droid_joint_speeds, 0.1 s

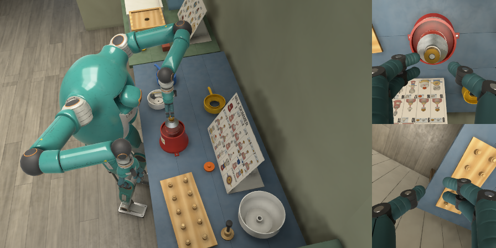R joints 115 108 -99 117 110 -91 -30, 331 -417 322, -1 1 -100, 50 87 0, 24, tips 0 -21 145, 12 20 146, -12 20 146. L joints 105 45 -79 118 -77 82 -154, 334 33 259, 0 -1 -100, -39 92 -1, 39, tips 0 29 145, 12 -27 146, -12 -28 147. Torso joints 486. Base. Camera 764 -951 1470, -21 59 -78, 96 29 -4

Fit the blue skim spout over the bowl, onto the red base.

[0.00, 0.01, 0.00, -0.01, 0.00, 0.00, -0.02, 0.81, 0.000, 0.000, 0.000, 0.000, 0.000, 0.000, 0.000, 0.000, 0.000, 0.01, -0.01, 0.00, -0.01, 0.00, 0.00, 0.01, 0.69, 0.000, 0.000, 0.000, 0.000, 0.000, 0.000, 0.000, 0.000, 0.000, 0.000, -0.005, -0.144, 0.42]
